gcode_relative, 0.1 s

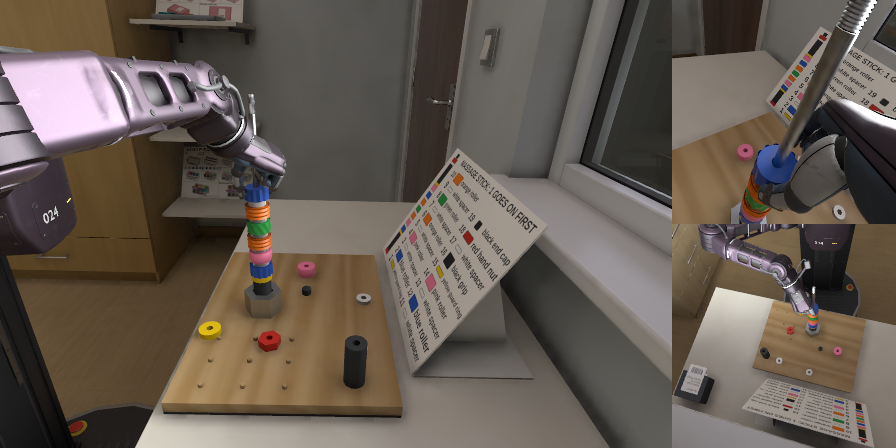R 435 -37 256, -13 37 -92, 94 34 0, 22, tips 12 15 104, 12 62 105, 5 38 53, -8 36 47, -18 35 43. Base. Camera 450 -653 472, 17 90 -41, 98 -17 2

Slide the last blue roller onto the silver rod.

G91 G1 X0.0 Y0.0 Z0.0 A0.0 B0.0 C0.0 S25.1
M100 (thumb) -0.2 -2.2 0.0
M100 (index) -0.1 2.4 0.0
